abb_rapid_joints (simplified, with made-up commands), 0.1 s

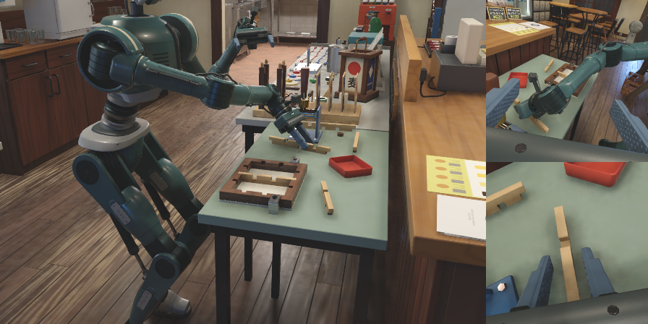R joints 73 -14 -99 60 -149 84 101, 561 104 24, 69 -21 -69, -28 -96 1, 36. L joints 4 43 42 127 -60 87 -34, 334 275 309, 39 -90 -21, -92 -38 -8, 110. Torso joints 349. Base. Camera 766 -1381 552, -26 89 -37, 96 28 0
T_ROB_R: MoveAbsJ [73.2,-14.1,-99.2,60.5,-148.5,84.2,100.8], v10, fine, tool0;
T_ROB_R: g_MoveTo 35.9;
T_ROB_L: MoveAbsJ [4.0,42.6,41.5,126.6,-59.6,87.2,-34.5], v10, fine, tool0;
T_ROB_L: g_MoveTo 110.0;
Set_torso [348.7];
Set_base [0.0,0.0,0.0];

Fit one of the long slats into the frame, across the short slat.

T_ROB_R: MoveAbsJ [73.2,-14.1,-99.2,60.5,-148.5,84.3,100.8], v10, fine, tool0;
T_ROB_R: g_MoveTo 0.0;
